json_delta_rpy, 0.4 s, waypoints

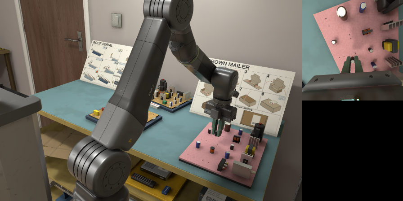R 562 -144 69, 0 0 -100, -20 -98 0, 12. Base. Camera -286 -362 568, 77 49 -41, 54 -84 3

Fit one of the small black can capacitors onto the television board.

{"arm": {"position": {"x": 3.1, "y": 151.4, "z": 16.9}, "rotation": {"roll": 0.1, "pitch": 0.1, "yaw": 28.3}, "grip": 0.07}, "base": {"forward": 0.0, "left": 0.1, "turn_left": 0.0}}
